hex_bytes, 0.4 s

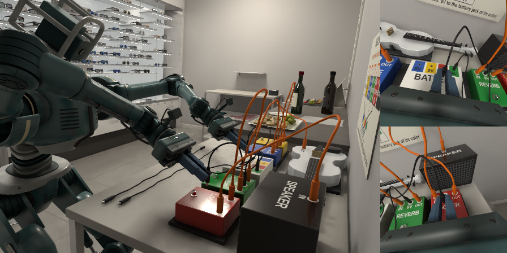R 43 243 586, 75 49 -43, -50 -1 -87, 10. L 190 246 848, 72 50 -49, -56 0 -83, 10. Base. Camera 1179, 1 22 98, 100 -4 0

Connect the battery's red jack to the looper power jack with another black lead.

86B8059EB800800800FF989980D9DE800800800FFF800800800
